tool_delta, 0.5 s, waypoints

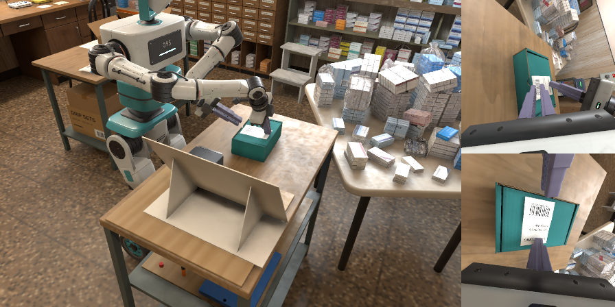R 170 722 1179, 28 88 37, 34 -45 83, 0. L 50 702 1221, 84 53 0, 52 -82 -23, 11. Base. Camera 811, 2 58 82, 100 -3 0

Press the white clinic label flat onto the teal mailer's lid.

R499498503500500500500 L489533563500500500489 B500500500
